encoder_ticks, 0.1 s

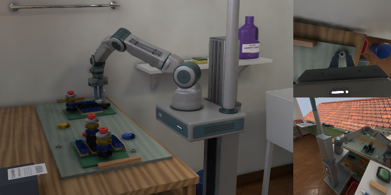R joints 45 62 -37 70 38 57 -9, 335 -595 908, 0 -6 -100, -97 -23 1, 21. Torso joints 575. Base. Camera 896 1451 1465, -38 -89 -26, -92 40 -2
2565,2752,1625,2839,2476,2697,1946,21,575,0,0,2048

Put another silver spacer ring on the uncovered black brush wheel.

2541,2710,1618,2881,2463,2699,1939,0,575,0,0,2048
